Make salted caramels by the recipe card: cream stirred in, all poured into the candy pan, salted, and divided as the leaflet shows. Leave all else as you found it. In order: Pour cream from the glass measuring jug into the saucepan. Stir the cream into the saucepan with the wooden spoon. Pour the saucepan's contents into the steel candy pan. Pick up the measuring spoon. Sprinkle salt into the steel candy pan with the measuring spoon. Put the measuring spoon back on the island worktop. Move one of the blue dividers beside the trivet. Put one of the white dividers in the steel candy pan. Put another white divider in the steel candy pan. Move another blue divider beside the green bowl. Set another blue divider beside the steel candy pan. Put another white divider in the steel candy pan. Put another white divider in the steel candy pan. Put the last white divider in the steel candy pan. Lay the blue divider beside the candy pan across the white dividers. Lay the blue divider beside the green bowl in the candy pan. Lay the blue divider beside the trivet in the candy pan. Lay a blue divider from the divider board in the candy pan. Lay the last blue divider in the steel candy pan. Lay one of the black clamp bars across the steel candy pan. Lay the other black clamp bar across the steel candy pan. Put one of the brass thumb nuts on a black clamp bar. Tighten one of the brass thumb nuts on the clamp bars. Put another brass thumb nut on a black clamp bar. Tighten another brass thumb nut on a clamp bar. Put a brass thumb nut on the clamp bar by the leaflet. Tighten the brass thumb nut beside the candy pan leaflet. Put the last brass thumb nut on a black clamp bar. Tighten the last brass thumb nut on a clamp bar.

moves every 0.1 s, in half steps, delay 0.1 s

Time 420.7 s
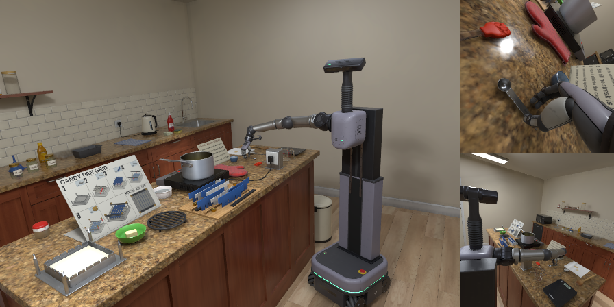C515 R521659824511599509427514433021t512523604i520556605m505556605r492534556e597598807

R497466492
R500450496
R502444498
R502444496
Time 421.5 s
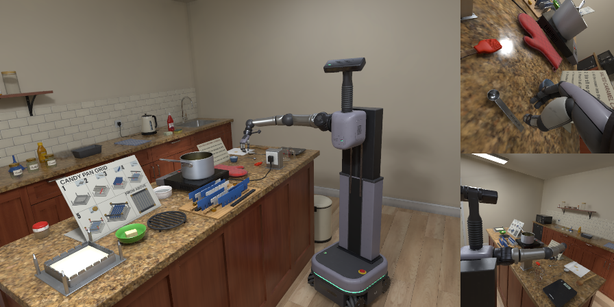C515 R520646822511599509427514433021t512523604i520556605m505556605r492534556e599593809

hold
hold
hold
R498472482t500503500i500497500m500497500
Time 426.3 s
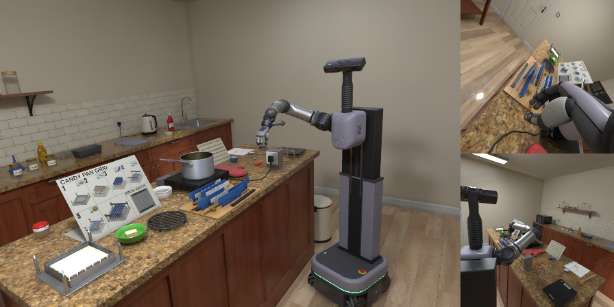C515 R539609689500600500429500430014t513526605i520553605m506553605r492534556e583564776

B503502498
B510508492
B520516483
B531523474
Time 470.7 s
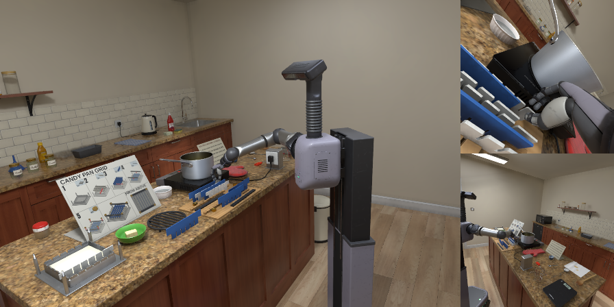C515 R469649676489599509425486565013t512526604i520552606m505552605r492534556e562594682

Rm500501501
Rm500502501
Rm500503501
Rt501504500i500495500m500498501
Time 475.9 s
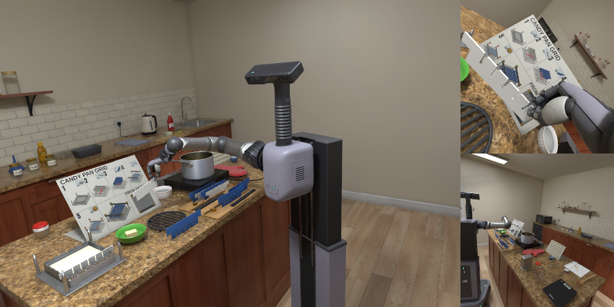C515 R399615592487599504404486526000t512534603i519544605m504544604r491536547e479590638

B539508561
B534506552
B527505542
B520503531
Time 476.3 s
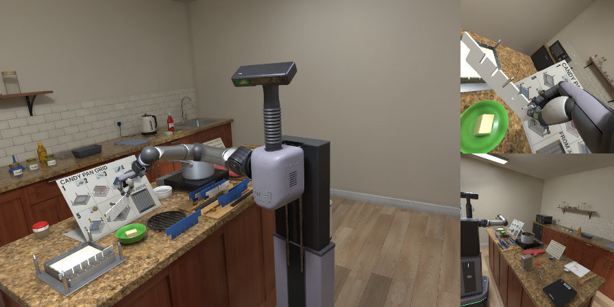C515 R382615549486599501401486507000t512534603i519544605m504544604r491536547e453590610

Rt502528484i497485493 B512502520
hold
hold
R502498498500504500500i495488494 B500500500
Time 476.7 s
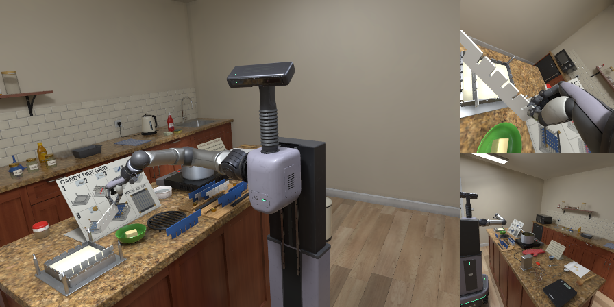C515 R378615534486599500401486501000t512534603i521543605m504544604r491536547e445590599

R483508468500520502500
R463520434500540502500
R451526410500554502500t504527485i500483491m500485491
R450528404500558504500i501481490
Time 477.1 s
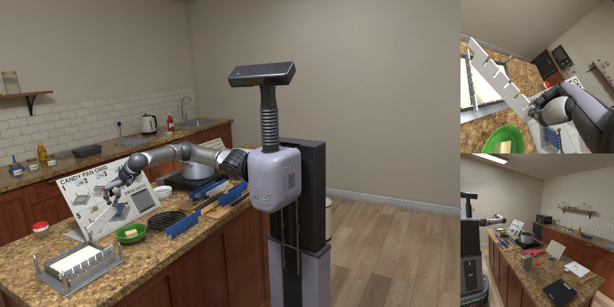C515 R376616530486599502402486512000t511535603i514545605m504544604r491536547e441581593

R452530406497558506500
R455538413497554506500t502528485i498485493e469486336
R469556434498538504500e477518375
R484574460498522502500e482534420
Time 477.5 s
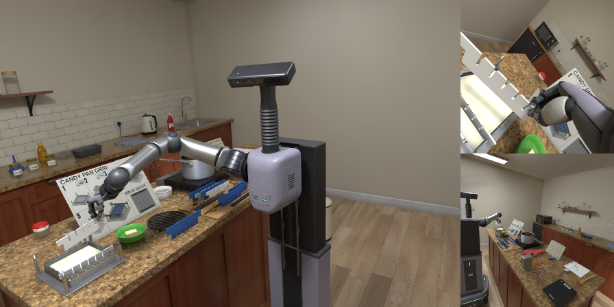C515 R366622514485599507412484545000t511535603i519544605m505544604r491536547e434567564

R496574485498510502500
R500560498
R502540500
R502524500
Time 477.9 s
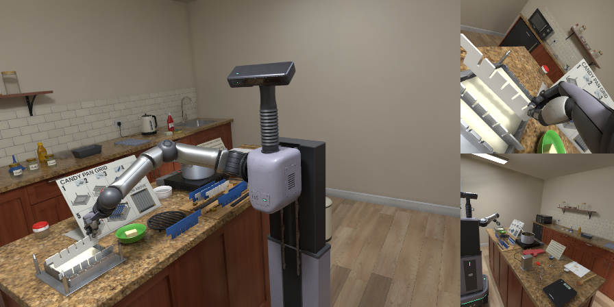C515 R364635509485599507418484554000t511535603i519544605m505544604r491536547e432572553

hold
hold
R504498500
hold
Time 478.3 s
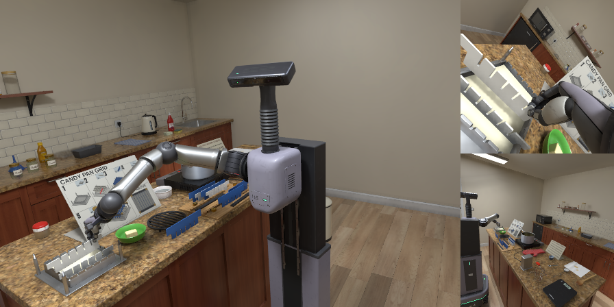C515 R364638508485599507418484554000t511535603i519544605m505544604r491536547e431573552

hold
hold
hold
hold
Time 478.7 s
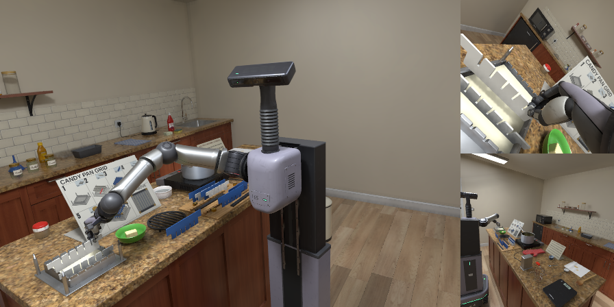C515 R364638509485599507418484554000t511535603i519544605m505544604r491536547e431573552

R504496500
hold
hold
hold
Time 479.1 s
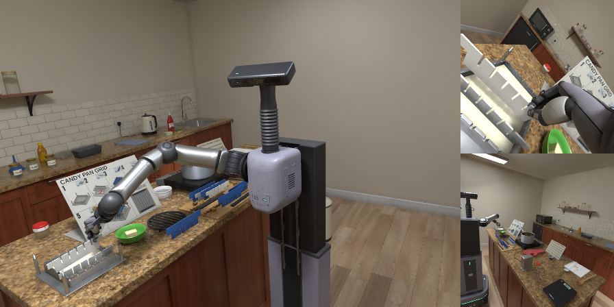C515 R364638509485599507418484554000t511535603i519544605m505544604r491536547e431573552

R504498502
R505500507
R507500509498502502500
R507502511
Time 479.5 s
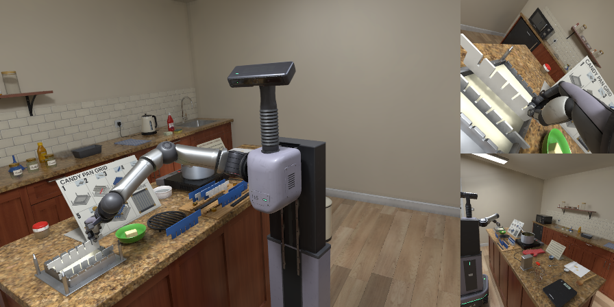C515 R364638509485599507418484554000t511535603i519544605m505544604r491536547e431573553

R507502511498502502500
R507502509498502500500
R509500509498504500500
R509500509
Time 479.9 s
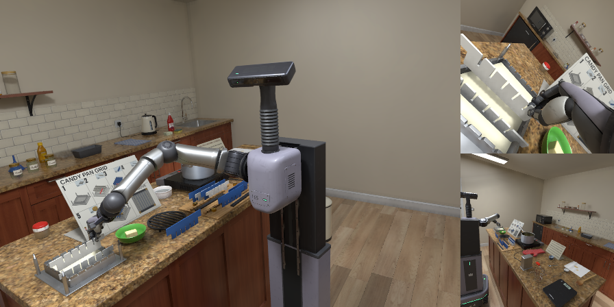C515 R365639511484599506418484555000t511535603i519544605m505544604r491536547e431573555

R509502511498502502500
R507502511498502502500
R505504509
R504506504
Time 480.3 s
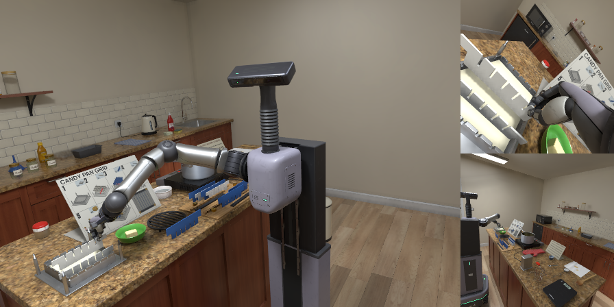C515 R366640513484599505419484557000t511535603i519544605m505544604r491536547e431573557

R504508500498500500500
R504510500
R504510500
R502510500
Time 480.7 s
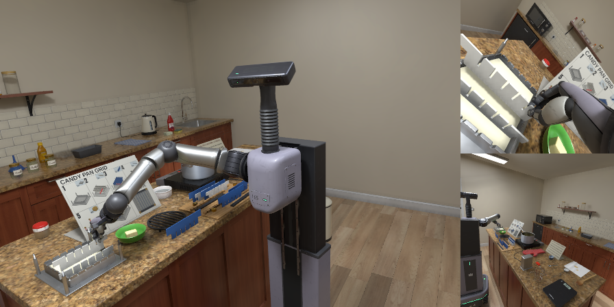C515 R366642513484599504420485557000t511535603i519544605m505544604r491536547e431574557

R502510498
R502510498
R502510500
R502510500
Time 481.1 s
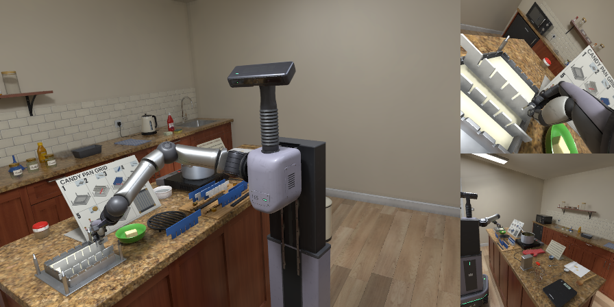C515 R366644513485599504420485558000t511535603i519544605m505544604r491536547e431574557

R504510500
R504510500
R504508500
R502504500
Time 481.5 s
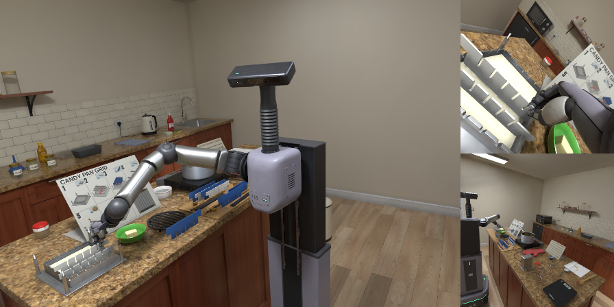C515 R366646513484599504420485558000t511535603i519544605m505544604r491536547e431575556

hold
hold
hold
Ri497486494
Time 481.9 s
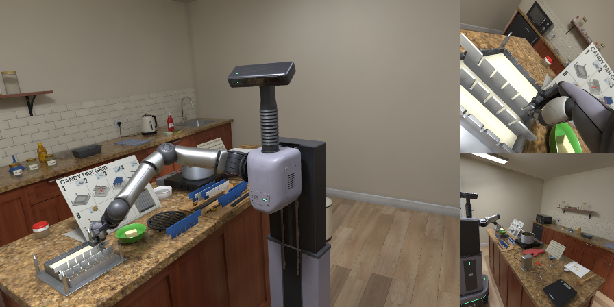C515 R366647513484599504420485558000t511535603i519544605m505544604r491536547e431576556

R502498498502500502500
R502498496504500504500i496489495
Rt504529484i495495497m499484489e498506496
R502500498504500502500i496493496
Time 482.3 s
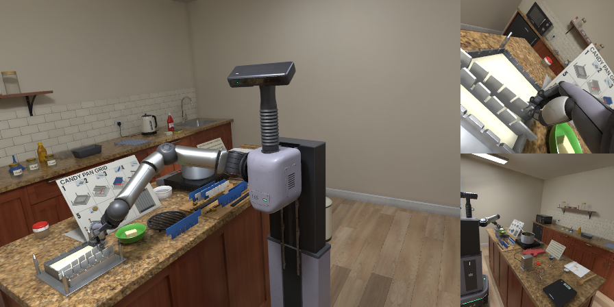C515 R366647513484599505420484557000t510534604i522542605m505545605r491536547e431576555

R502504500t505528485i497488494m499484490
R502506500
R502508498
R502508498
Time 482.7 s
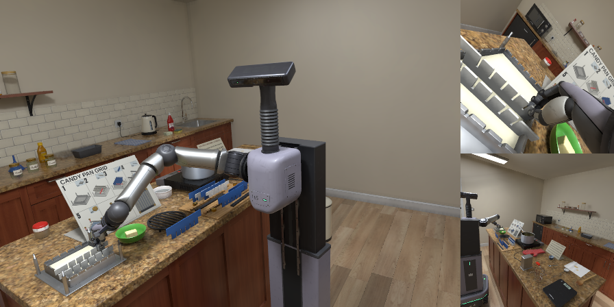C515 R366648513483598507420482557000t511535604i521545605m505545604r491536547e431577554

R502508500
R502508500
R504508500
R502506500
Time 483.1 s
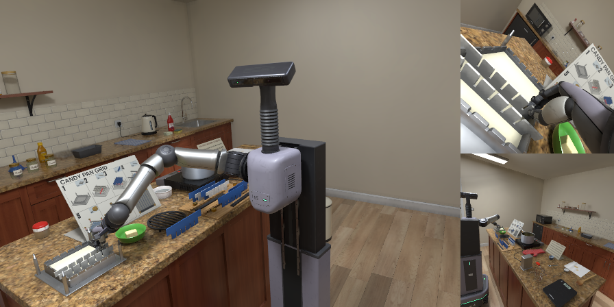C515 R366650513483598507420482557000t511535604i521545605m505545604r491536547e430577554

hold
hold
hold
hold
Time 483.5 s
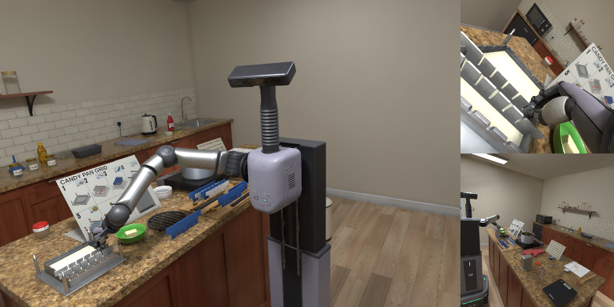C515 R366651513483598507420482557000t511535604i521545605m505545604r491536547e430578554

hold
hold
hold
hold
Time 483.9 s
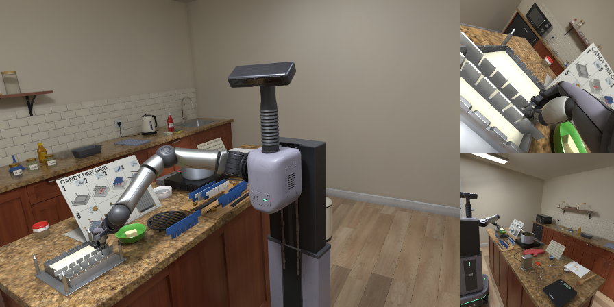C515 R366651513483598507420482557000t511535604i521545605m505545604r491536547e430578554

hold
Rt505528485i496487494
hold
hold
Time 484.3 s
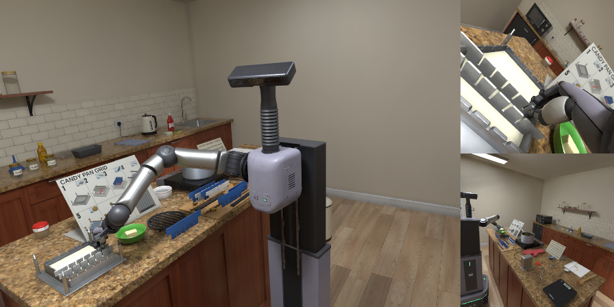C515 R366651513483598507420482557000t512535604i521544605m505545604r491536547e430578554

Ri495490495m499483489
hold
hold
Ri497486494m499484490
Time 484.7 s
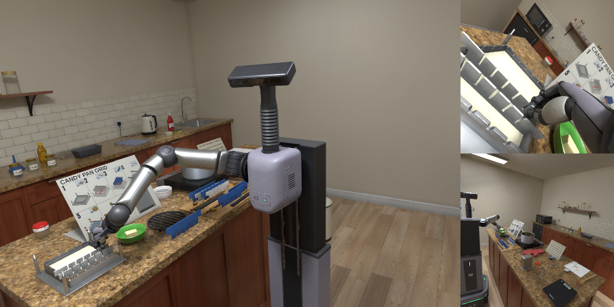C515 R366651513483598507420482557000t512535604i519544605m504545604r491536547e430578554

Ri498485493
hold
Rt503518492i497492496m499490494
Rt500503499i502498499m499498499
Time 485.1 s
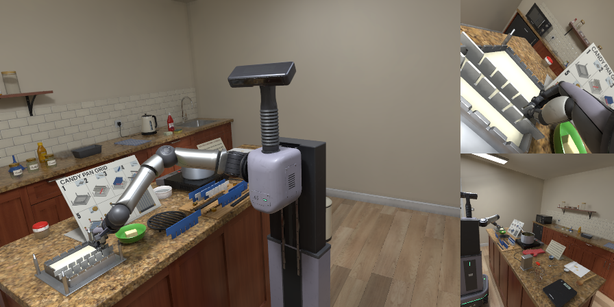C515 R366651513483598507420482557000t512535604i518545605m506545604r491536547e430578554

Rt500499500i502501500m500501500
Rt500498500i501502500m500502500
Rt500497500i500503500m500503500
hold
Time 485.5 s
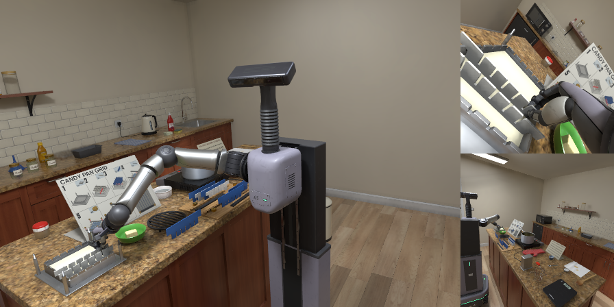C515 R366651513483598507420482557001t512533604i520547605m505547605r491536547e430578554

hold
Ri500502500r500499503
Rt501499500i500501500r501498505
Rr501498506
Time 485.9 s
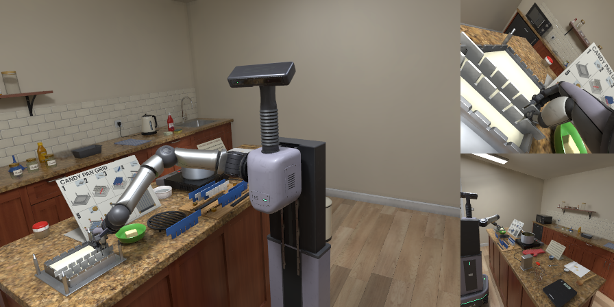C515 R366651513483598507420482557006t512531604i521549605m505549605r491536547e430578553

R504494500t501499500m500501500r500499505
R504482500r500500504
R502462500i499500500
R502434500
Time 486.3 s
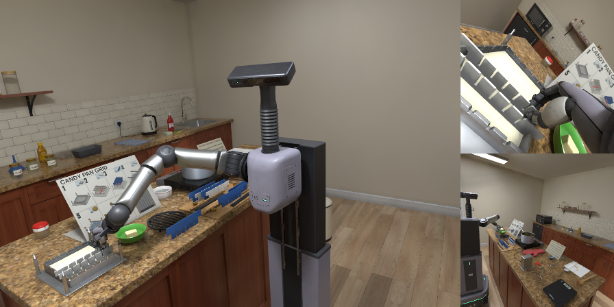C515 R366650513483598507420482557007t513530604i521550605m505549605r491534554e430577554

R502408500e509468527
R504394500
R504402500
R504438500
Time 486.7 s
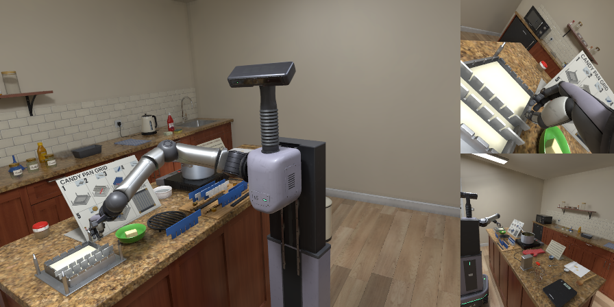C515 R366636513482598506420482557008t513530604i520550605m505550605r492534555e432572558

hold
hold
hold
R502498498
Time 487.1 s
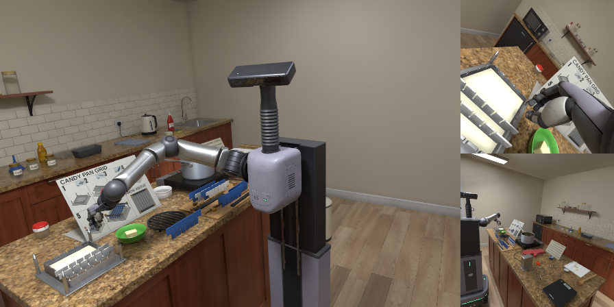C515 R366628513483598507420482557008t513530604i520550605m505550605r492534555e433569559

hold
hold
B499503494
B499507483
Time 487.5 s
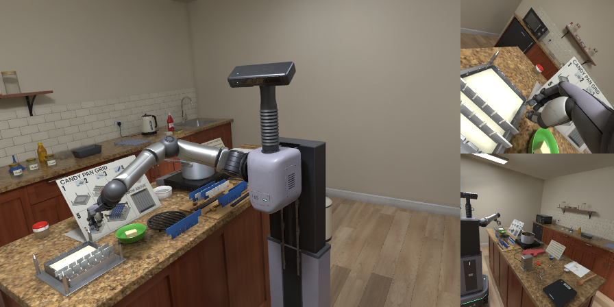C515 R366628513483598507420482557008t513530604i520550605m505550605r492534555e433569559

B498512470
B497517459
B496521448
B496525439
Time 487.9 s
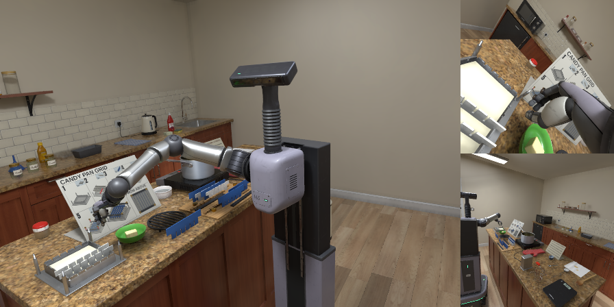C515 R368629524483598508425482563008t513530604i520550605m505550605r492534555e439569565

B496528433
B496530428
B496531424
B496532423
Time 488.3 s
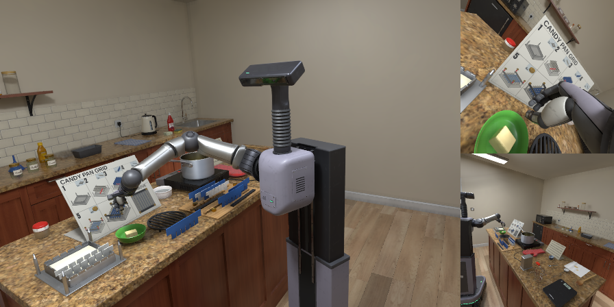C515 R378628551485598511439482577008t513530604i520550605m505550605r492534555e455569577

B496531424
B496530427
B496528432
B496525440
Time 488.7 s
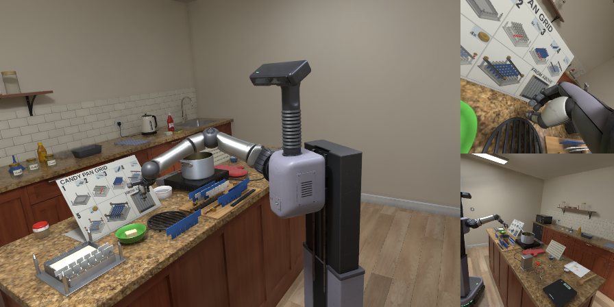C515 R396628579488598514458482589008t513530604i520550605m505550605r492534555e476569586

B496521448
B497517458
B498512470
B499507482
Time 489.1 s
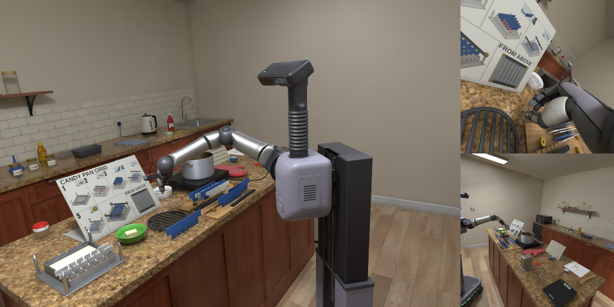C515 R412628596490598516473482595008t513530604i520550605m505550605r492534555e492569590

hold
hold
hold
hold
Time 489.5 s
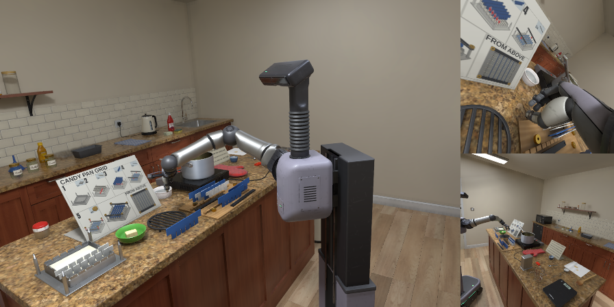C515 R415628599491598516476482595008t513530604i520550605m505550605r492534555e496569591

hold
R527502531500480498500t500499501
R552510564498458496500
R573514586497444494500t500499500
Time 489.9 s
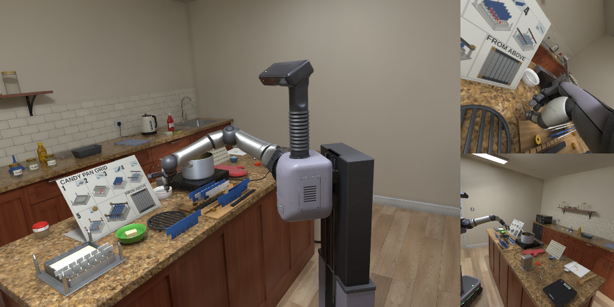C515 R416629600491598516473482595008t513529604i520550605m505550605r492534555e497569592

R579516589497440494500
R576516584497440494500
R572518580497440494500
R568518578499442494500e615654530
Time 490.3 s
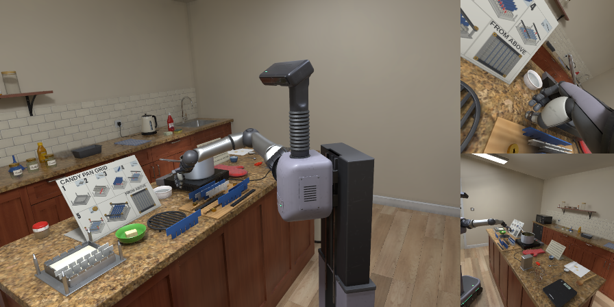C515 R429631616490599511441485579009t513528604i520550605m505550605r492534555e521580610

R563518573499448494500e588632507
R546514555500464496500e557586496
R527506531500480498500
R511500511
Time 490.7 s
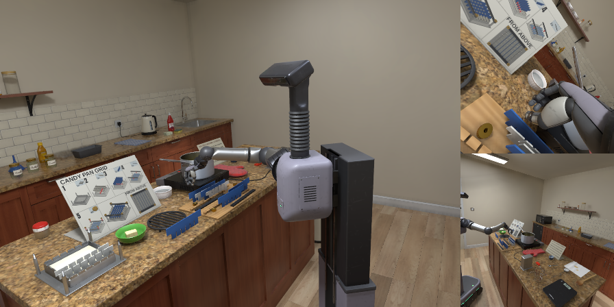C515 R440634629491599506418489557009t513528604i520550605m505550605r492534555e538603614

hold
hold
hold
R500500498
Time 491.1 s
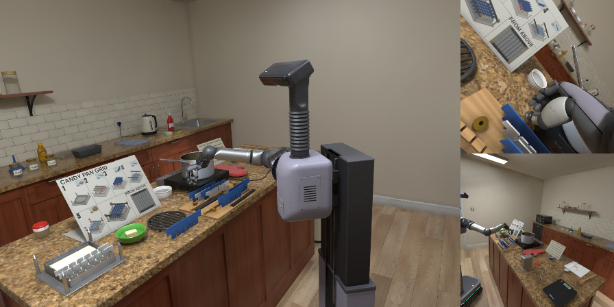C515 R441635631491599505416489554009t513528604i520550605m505550605r492534555e540606613

hold
hold
hold
hold
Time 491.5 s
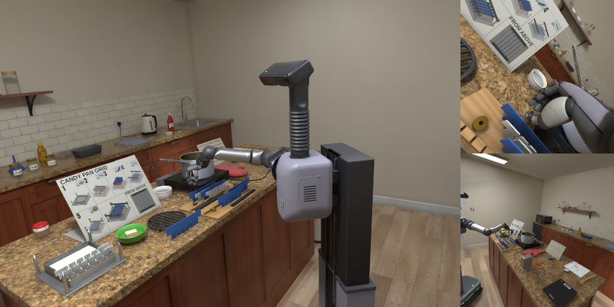C515 R441635631491599506416489554009t513528604i520550605m505550605r492534555e540605613

hold
hold
R498500498
hold
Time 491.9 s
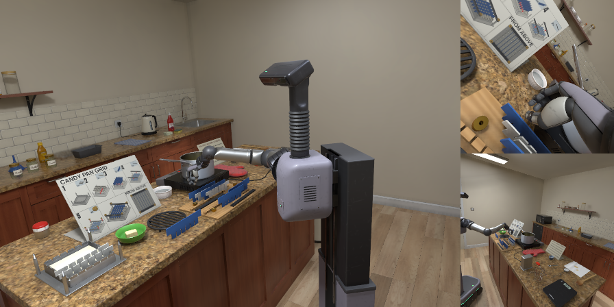C515 R441635631491599506416489554009t513528604i520550605m505550605r492534555e540605613

hold
hold
R502518502500498498500
R503538508
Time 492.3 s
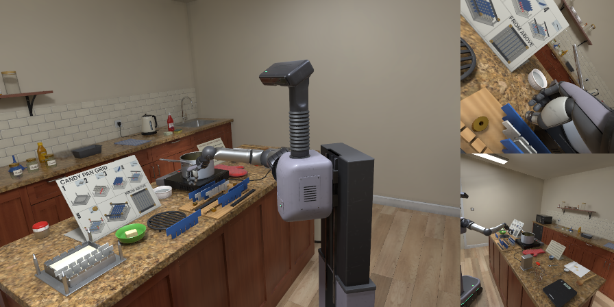C515 R441635631491599506416489554009t513528604i520550605m505550605r492534555e540605613

R503544508
R504536504502498500500
R502528500
R502524498
